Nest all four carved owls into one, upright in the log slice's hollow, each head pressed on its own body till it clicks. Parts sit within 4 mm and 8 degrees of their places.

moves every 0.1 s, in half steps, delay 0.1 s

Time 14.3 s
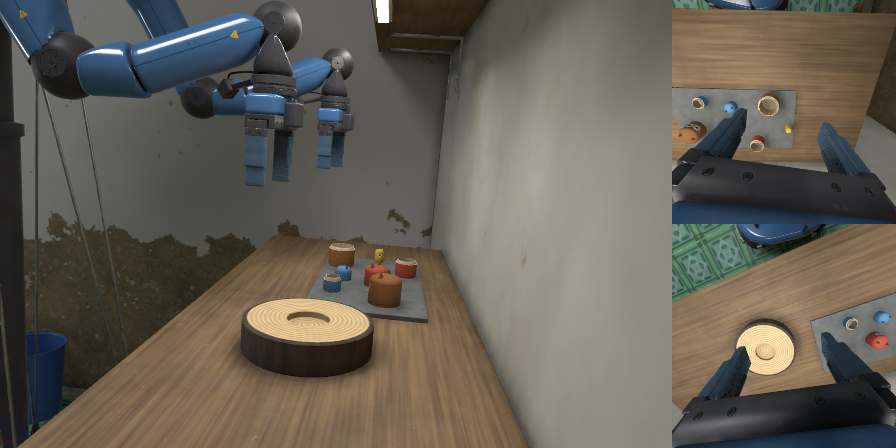C510 R474520455500600500526500597094e397481454 L496519560500600500526500597094e420483558

hold
R500504500 L500504500
R500514500e500516500 L500514500e500516500
R498528501e500532500 L500528500e500532500
R498542501e500542500 L500542500e500542500
R500550500e498542501 L500550500e497544499
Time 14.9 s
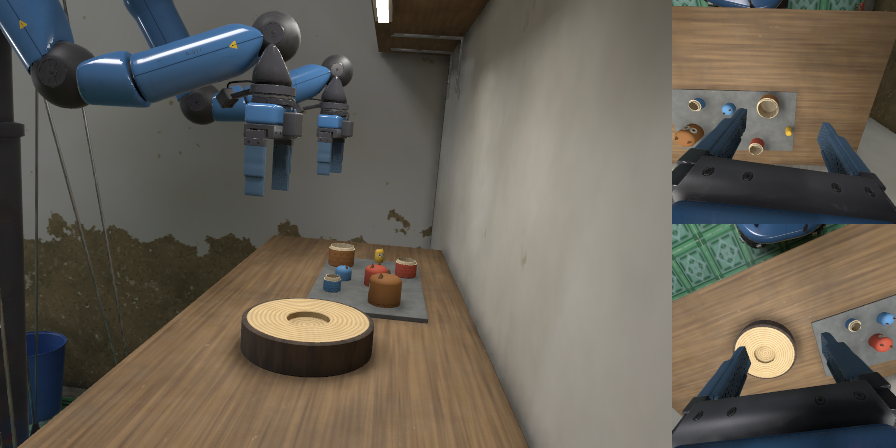C510 R474526455500600500526500597094e397487454 L496525560500600500526500597094e420489558

R500550500e498542501 L500550500e497542499
R500542500e500540500 L500542500e500540500
R500538500e500540500 L497536499e500540500
R500540500e500540500 L497540499e500542500
R500540500e500540500 L500542500e500542500
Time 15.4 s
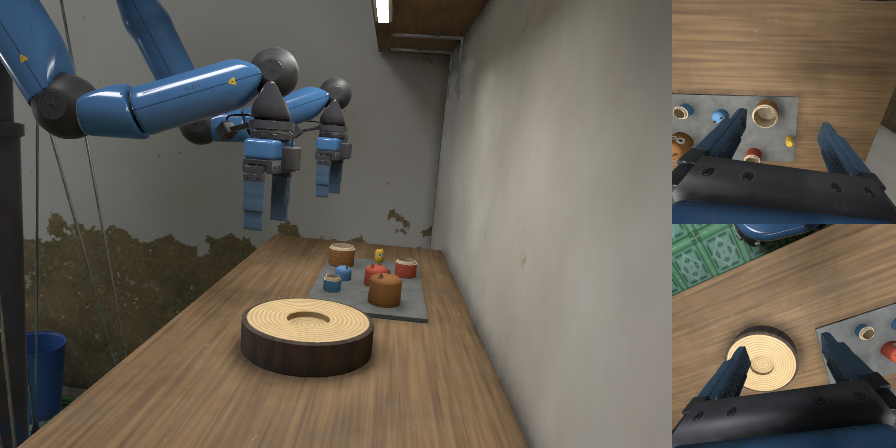C510 R474538455500600500526500597094e396498454 L496537560500600500526500597094e420501558

R500540500e500540500 L500540500e500540500
R500538500e500540500 L500538500e500540500
R500538500e500540500 L500538500e500540500
R500530500e502540499 L500530500e503540501
R500518500e503530501 L500518500e504530500
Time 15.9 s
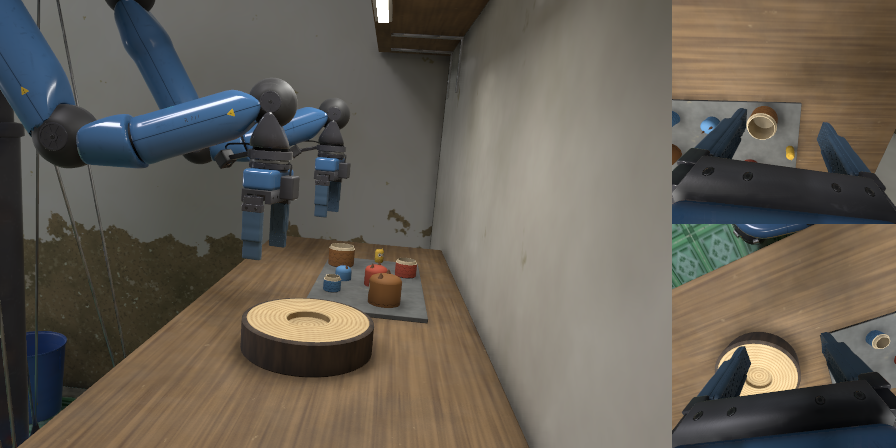C510 R474549455500600500526500597094e396509454 L496548560500600500526500597094e420512558

hold
hold
hold
hold
L498500501
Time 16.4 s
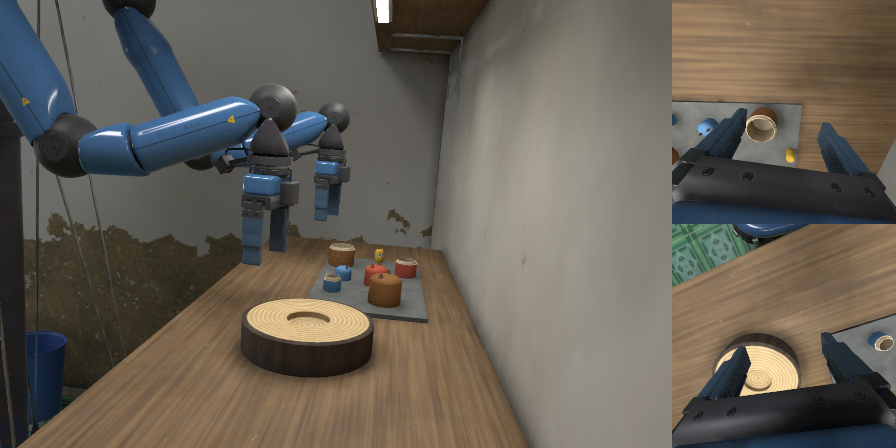C510 R474550455500600500526500597094e397511454 L496549560500600500526500597094e420513558

B502500500
B507500500
R500500500 B514500500
L504502498 B521500500
B525500500
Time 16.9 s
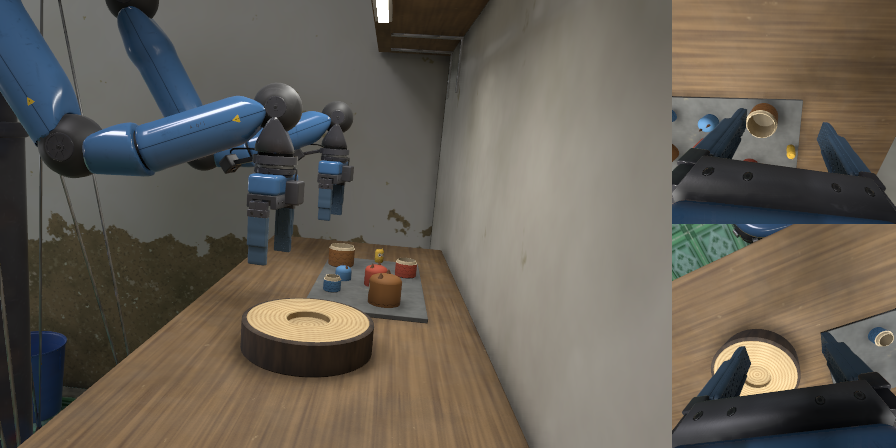C510 R479549454500600500526500597094e402511452 L501548559500600500526500597094e425513556

B527500500
B526500500
B522500500
B515500500
B507500500
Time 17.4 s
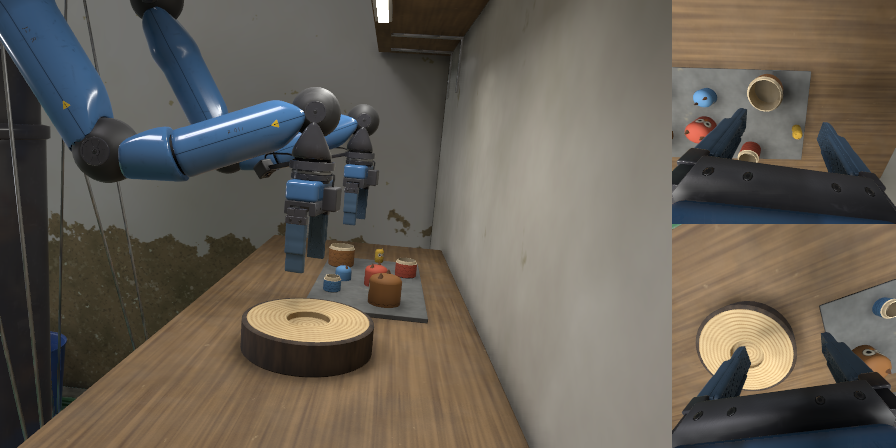C510 R492550451500600500526500597094e414511449 L514549555500600500526500597094e438513553

hold
hold
hold
hold
hold
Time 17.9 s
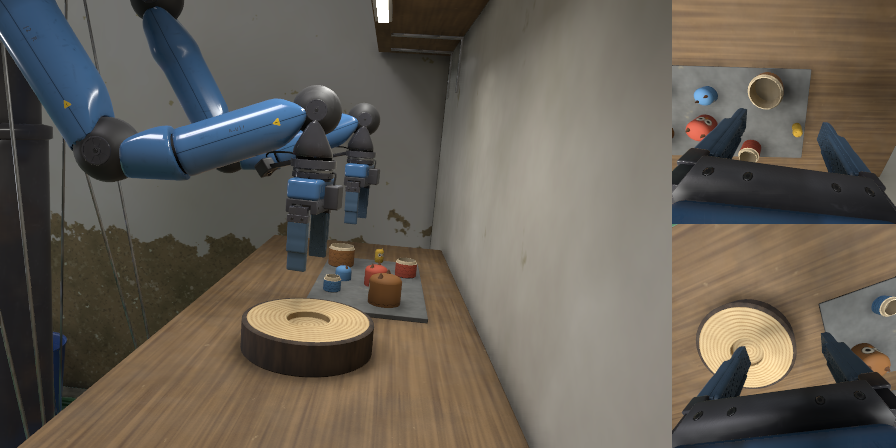C510 R492549451500600500526500597094e414511449 L514548555500600500526500597094e438513553

R495500489 L512504503499500498460
R484498479499502498500 L521506508498500496460
R472498460498506496500 L540508515499500492460
R461500441498506496500 L557512521497500488460
R452500425498508496500 L564516522496500486460
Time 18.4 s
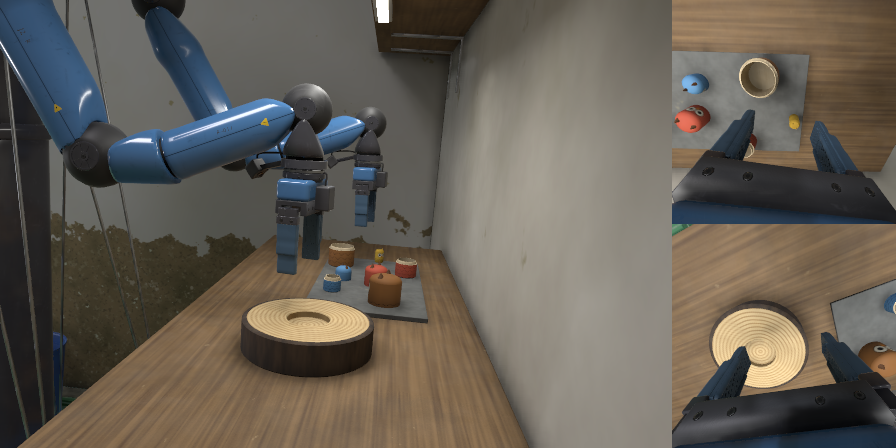C510 R486549442502600499529500596094e409514446 L523551558505600498526500597060e442511555

R449500418498508496500 L559518520497500488500
R446502417498508496500 L539520514499500492500
R446500417498510495500 L518518507
R444500417496510495500 L505510502
R444500417496508495500
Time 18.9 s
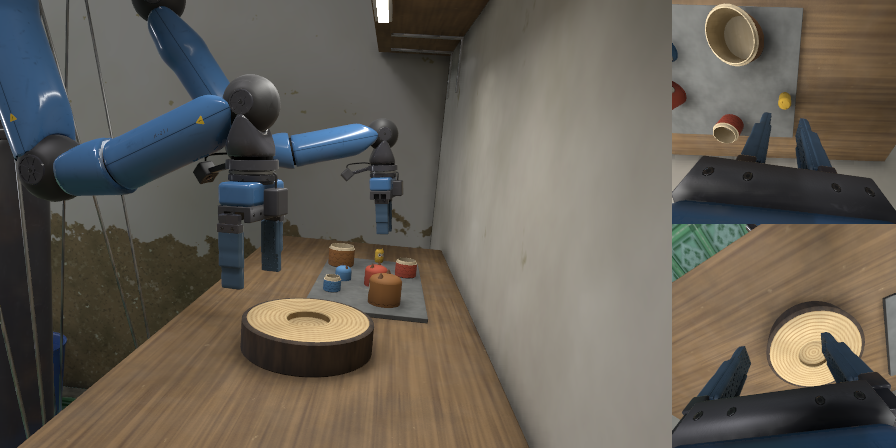C510 R472550419507600497537500593094e395519440 L532556561511599497526500597035e447508556

R446500417498508496500
R446500417498510496500
R446500417496510495500
R447500418496508495500
R451498423498508496500 L498500501
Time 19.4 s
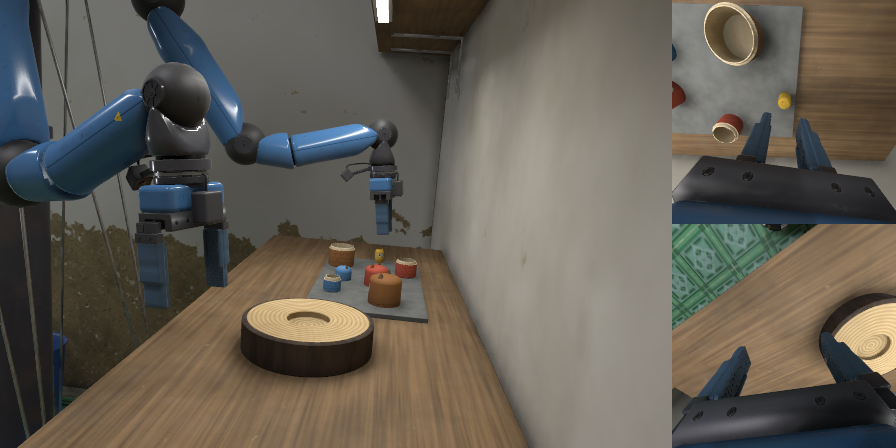C510 R456550397511599495544500590094e386521437 L532556561511599497526500597035e447508556

R458498433498506496500
R470500452497504497500
R481500471497504499500
R492498486
R498498496
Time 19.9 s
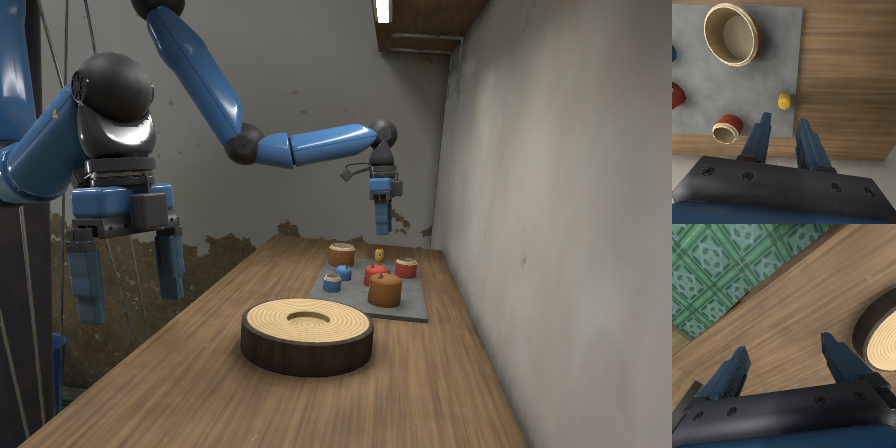C510 R449549385513599493548500588094e383521436 L532556561511599497526500597035e446508556

R500500500
hold
L500500500
L499510498
L497524499
L497542499
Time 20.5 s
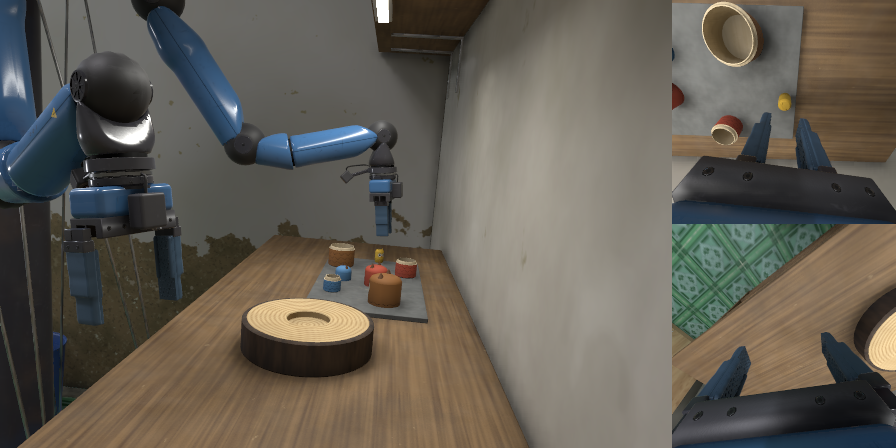C510 R449549385513599493548500588094e383521436 L532558561511599497526500597035e446508556

L497554499501500497500
L497548499
L497530499
L498512501
L500504500
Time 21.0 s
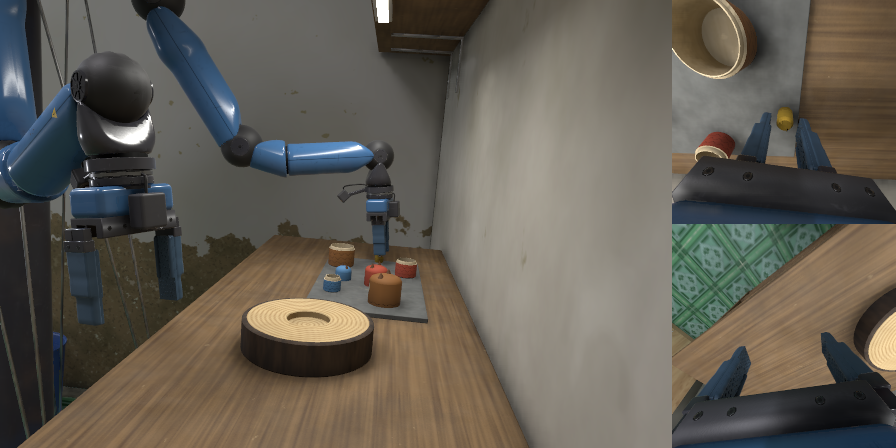C510 R449549385513599493548500588094e383521436 L531568561512599497526500597035e444509556

L500500500
L500498500500500500480
hold
hold
hold
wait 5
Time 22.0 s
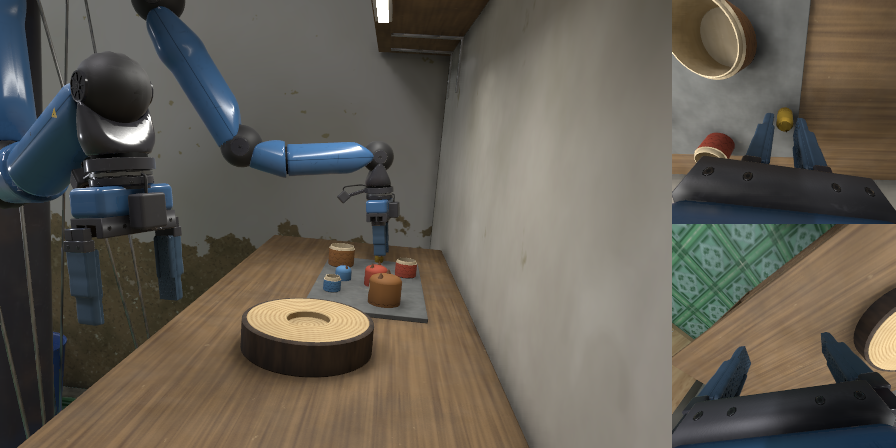C510 R449549385513599493548500588094e383521436 L531568561512599497526499597020e444509556

hold
L500500500500500500493
hold
L500500500500500500504
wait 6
L500488500
L498474496
L491466480
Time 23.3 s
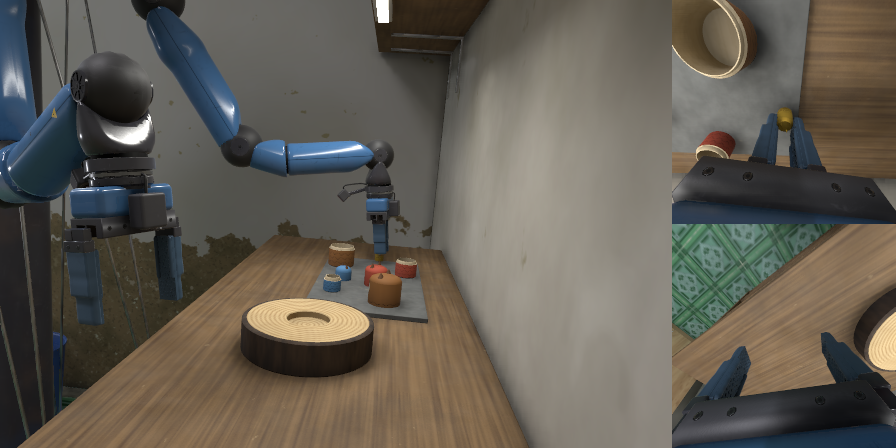C510 R449549385513599493548500588094e383521436 L531566561512599497526499597020e444509556

L482468458
L471474434
L463482416
L459484407498500501500
L460484404
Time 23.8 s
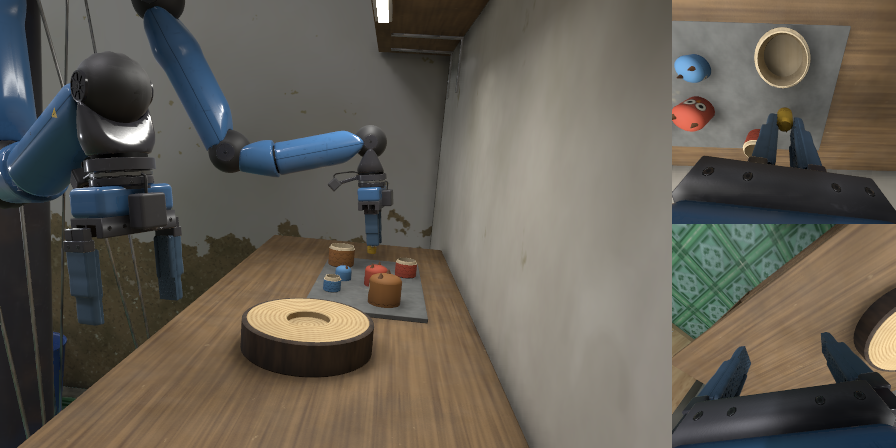C510 R449549385513599493548500588094e383521436 L523559542512599497526499597020e437514549

L460486404
L459486407
L461486406
L460486404
L459486407
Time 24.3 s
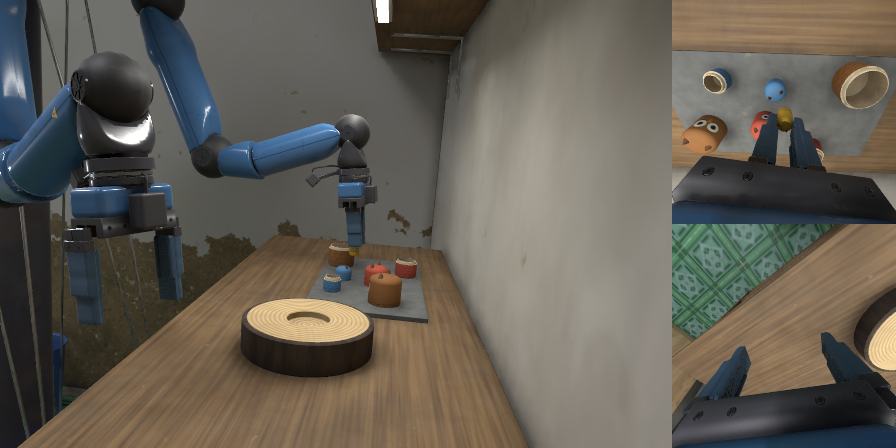C510 R449549385513599493548500588094e383521436 L512555516512599497526500597020e431516541

L461486410
L469498424
L477510442
L487520466
L494524487498500501500
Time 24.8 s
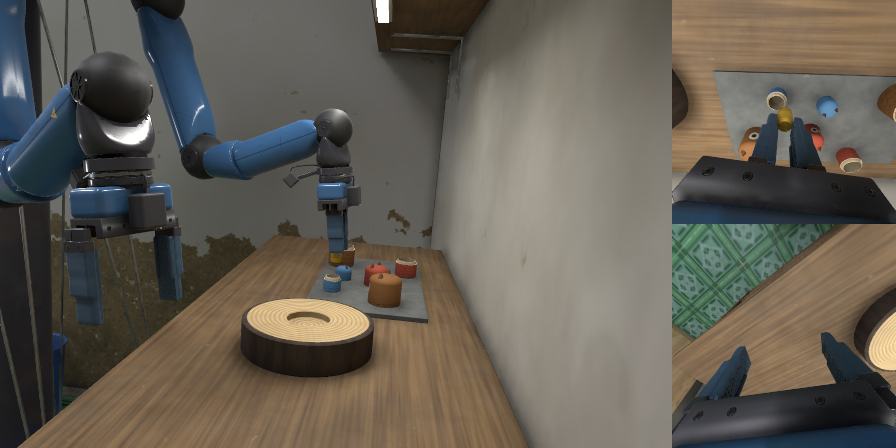C510 R449550385513599493548500588094e383521436 L504556498512599497526500597020e428516535

L498516496
L500504500
hold
hold
L498506496
L497514493
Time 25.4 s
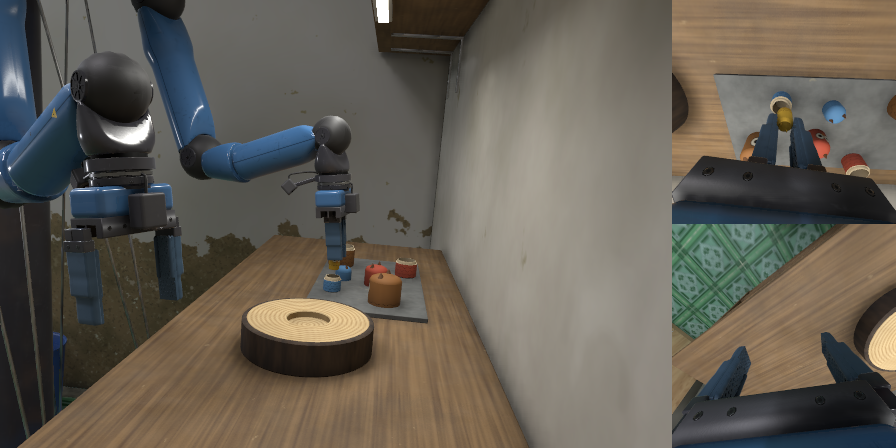C510 R449549385513599493548500588094e383521436 L504558497512599496526501597020e427516536

L497526493
L498532496
L500530500
L501520502
hold
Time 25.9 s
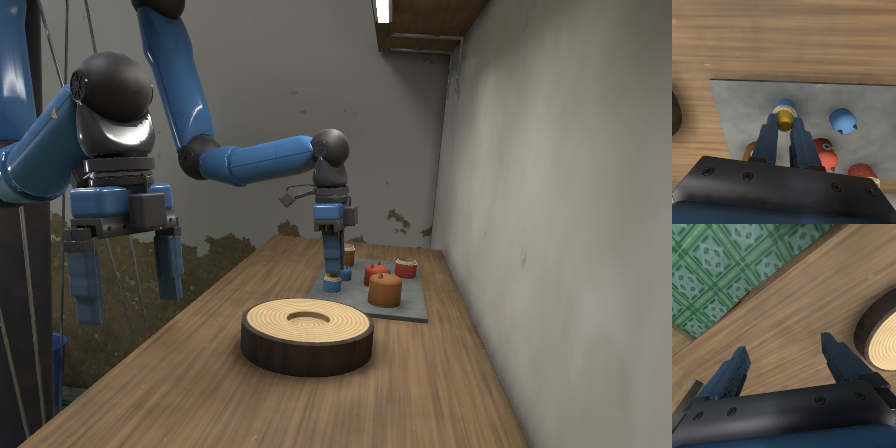C510 R449549385513599493548500588094e383521436 L503565496511599496526500597020e427517536

L500502500
hold
hold
L500500500500502500512
hold
hold
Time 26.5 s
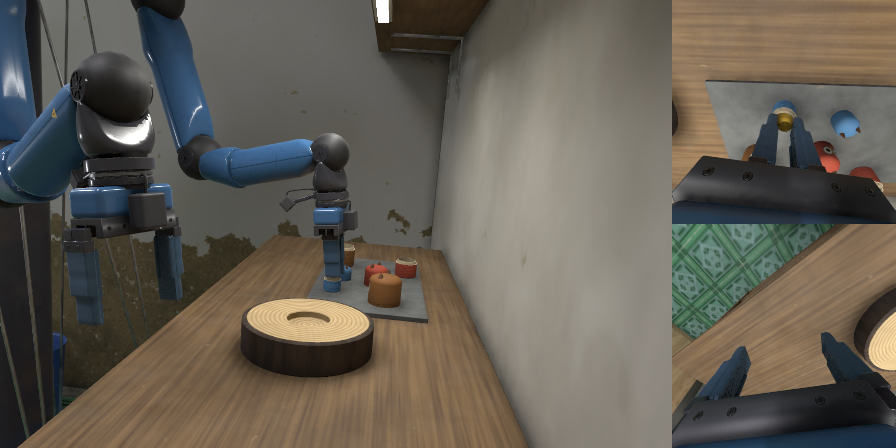C510 R449549385513599493548500588094e383521436 L503566496512599496527501596021e427517536

L498500501
hold
hold
L500488500
L502476504500498500503
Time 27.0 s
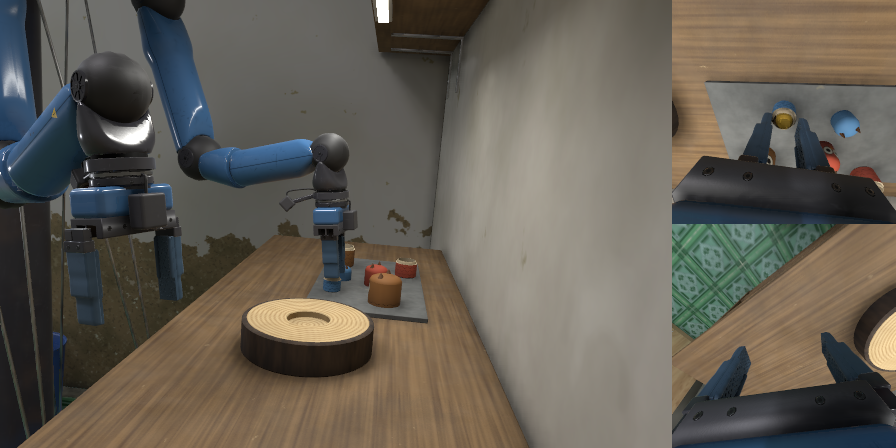C510 R449550385513599493548500588094e383521436 L503566496511599496527501596032e426517536

L505470517
L508470534500500500510
L512480558
L518490577501500502505
L518496577
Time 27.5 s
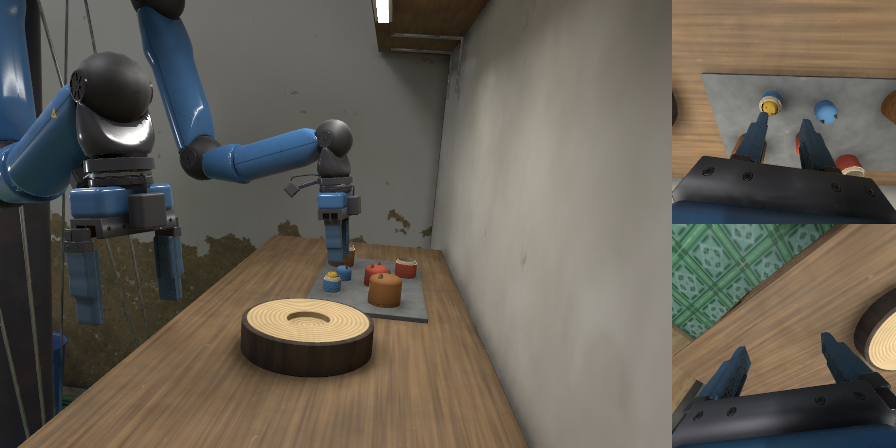C510 R449550385513599493548500588094e383521436 L506559506511599496526501597047e427517539

L517498563502500499500
L508508538
L503514516
L501510506
hold
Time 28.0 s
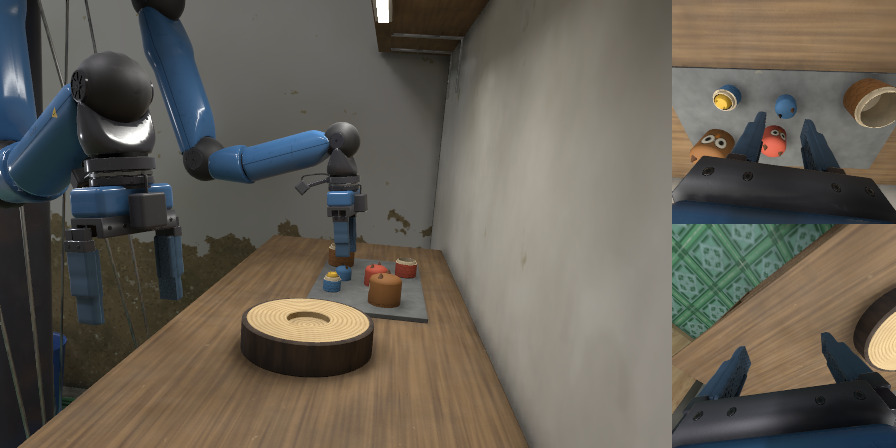C510 R449549385513599493548500588094e383521436 L509561518511599497526500597047e427517542

L500500500
hold
hold
L500508500
L500518500
L500532500
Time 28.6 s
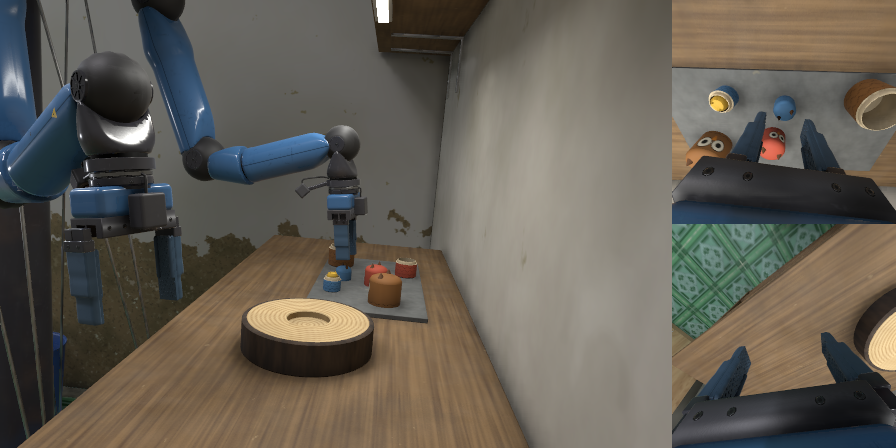C510 R449549385513599493548500588094e383521436 L509563518511599497526500597047e427518543

L499540498500502500500
L499534498
L500524500
hold
hold
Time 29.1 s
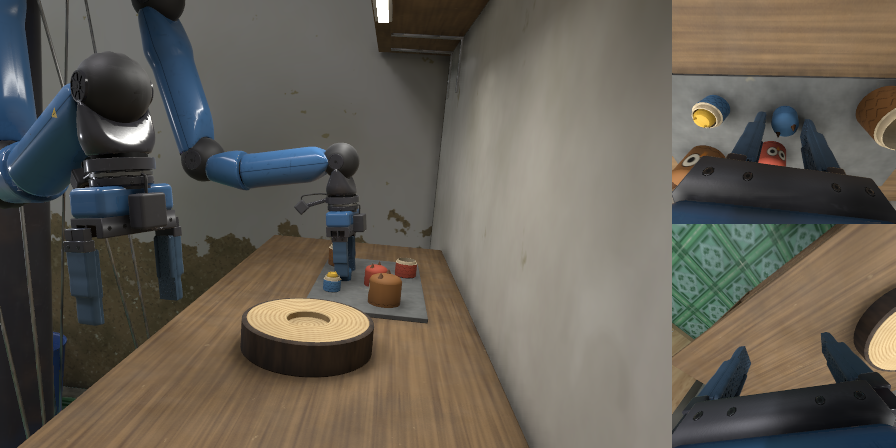C510 R449549385513599493548500588094e383521436 L509571517511599497527500596047e426518543

L500500500500500500478
hold
hold
L500498500
hold
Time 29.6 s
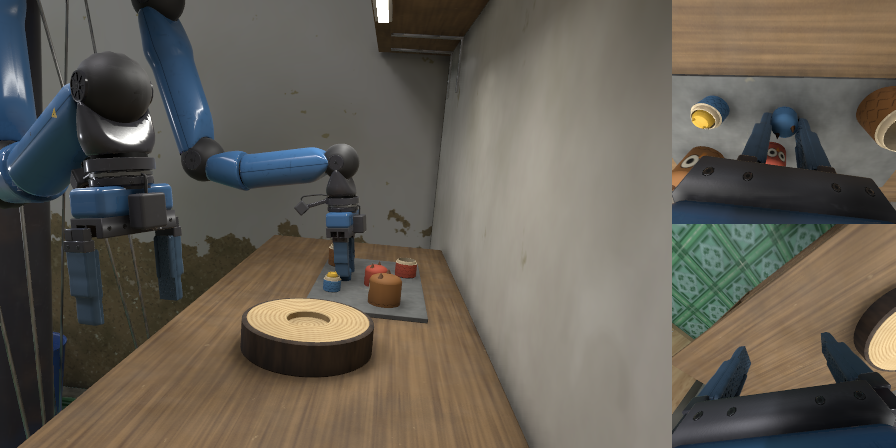C510 R449549385513599493548500588094e383521436 L509571517511599497527500596033e426518543

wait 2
L500500500499500498490
hold
L498500501500500500500
hold
L500498500
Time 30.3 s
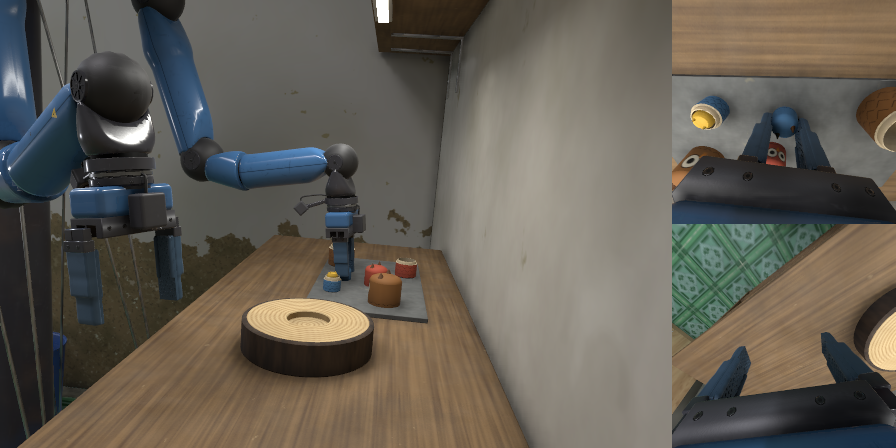C510 R449549385513599493548500588094e383521436 L509571517512599497527500596033e426518543

hold
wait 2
L500488500
L499472498
L496456486
L491448469
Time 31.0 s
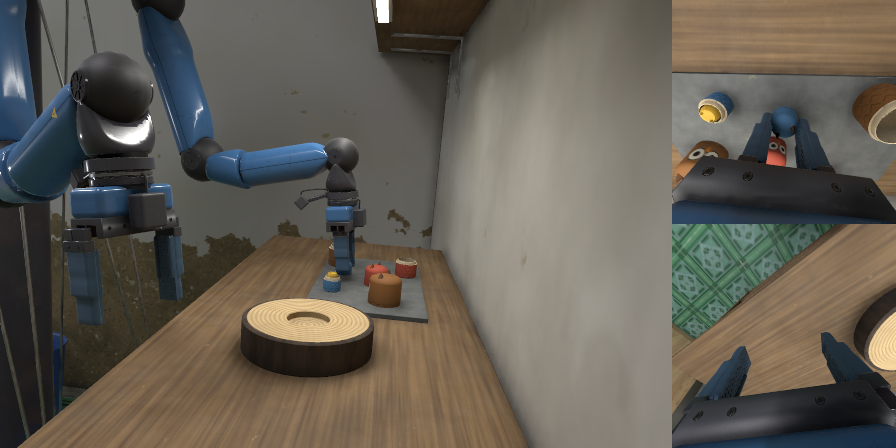C510 R449549385513599493548500588094e383521436 L508565516512599497527500596033e426518542

L486454443
L481468421
L481480421
L483488436
L489502459
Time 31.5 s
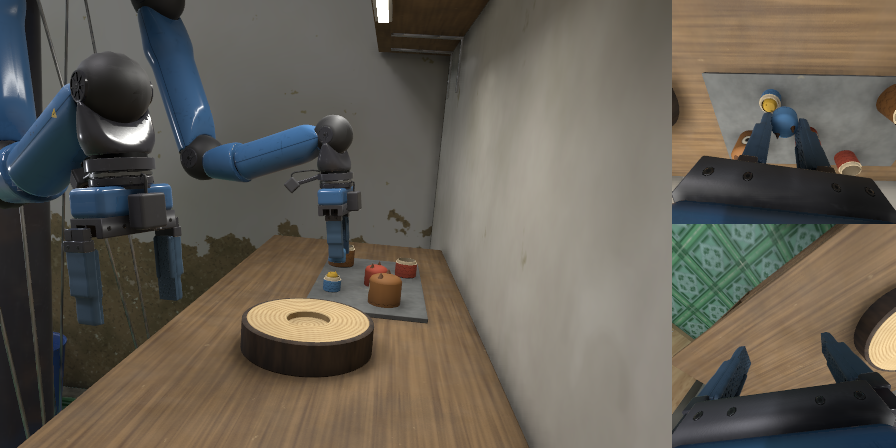C510 R449550385513599493548500588094e383521436 L504557498512599497527499596033e428516536

L494510481
L498508495
L500504500
hold
hold
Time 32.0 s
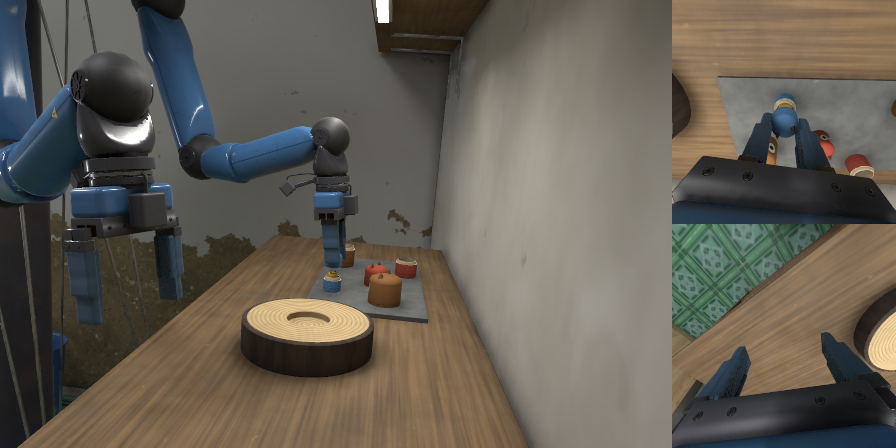C510 R449549385513599493548500588094e383521436 L503559496512599497527500596033e427516535

L500510500
L500524500
L498530501
L498528501
L500524500
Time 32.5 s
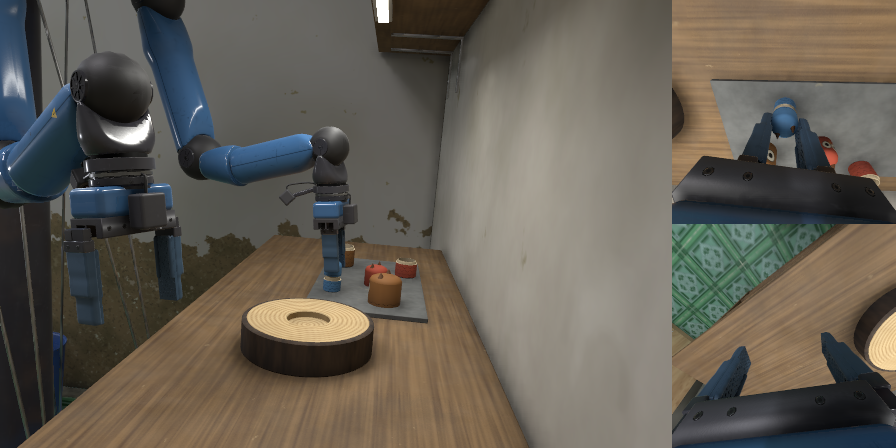C510 R449549385513599493548500588094e383521436 L503565496512599497527500596033e427517535

L500520500
L498516501
hold
hold
L498498501
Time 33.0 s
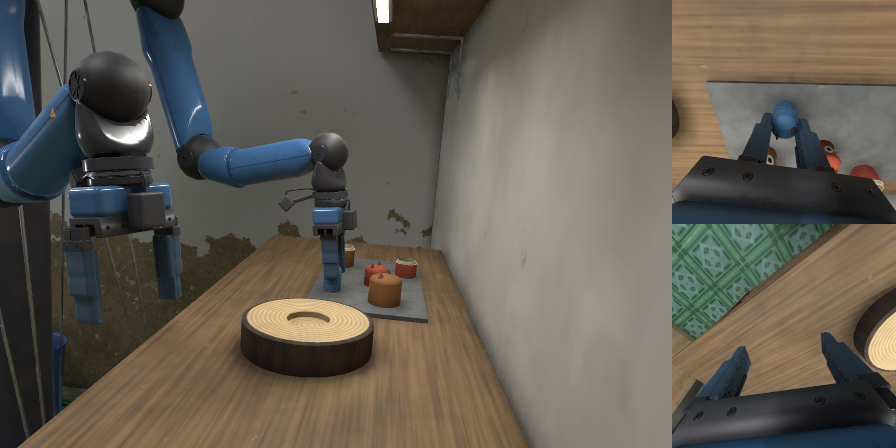C510 R449549385513599493548500588094e383521436 L503566496512599497527500596033e426517535

L499482503
L505450507
L514426511
L533432529
L552450549
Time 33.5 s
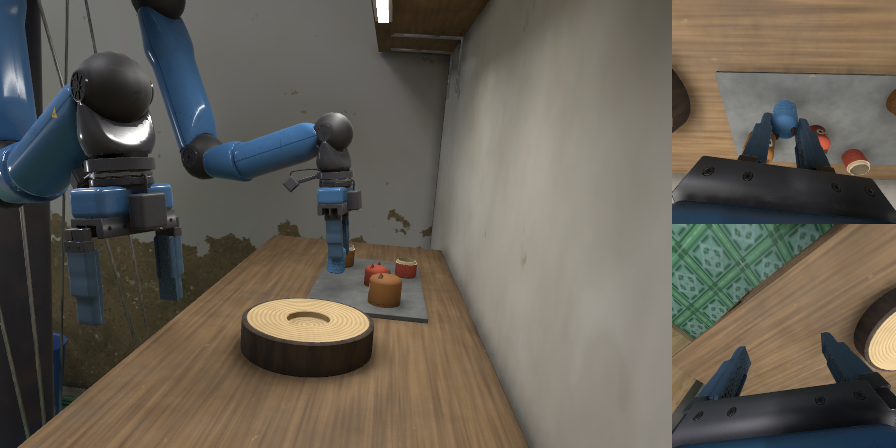C510 R449549385513599493548500588094e383521436 L507553499512599497527500596033e430515535

L567474564
L577492571
L578498573
L578496573
L578496573
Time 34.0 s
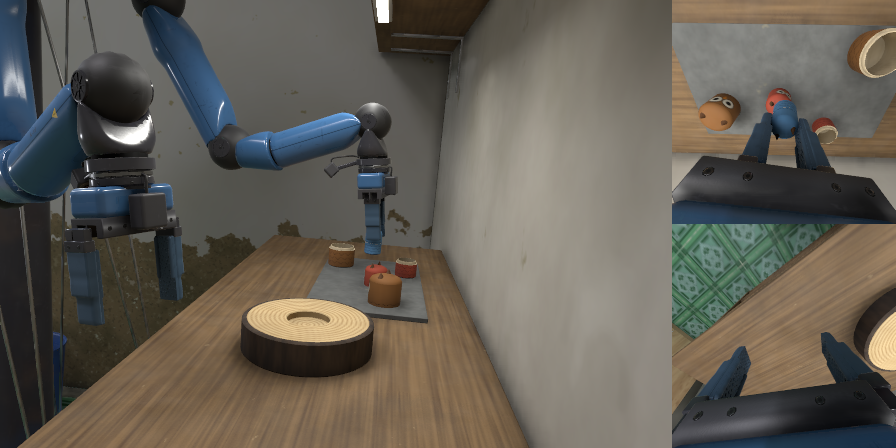C510 R449549385513599493548500588094e383521436 L527550518511599497527500596033e445508539

L575498572
L567504563
L554508548
L533516529
L515522513
